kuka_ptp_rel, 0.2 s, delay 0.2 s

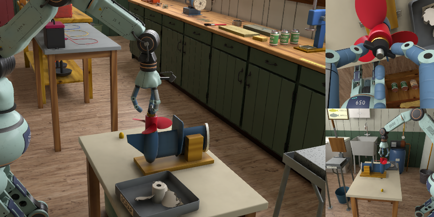R joints 19 32 85 3 56 105, 520 -184 249, 1 0 -100, -58 -81 0, 41, tips 0 -28 146, 25 15 146, -24 14 147. Torso joints 283. Base. Camera 217 -1552 796, 24 90 -36, 97 -24 3

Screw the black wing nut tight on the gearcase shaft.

PTP_REL {A1 0.12, A2 0.05, A3 0.01, A4 0.62, A5 -0.04, A6 10.14}
GRIP(41.5)
SET_base({forward -0.2, left 0.3, turn_left 0.04})
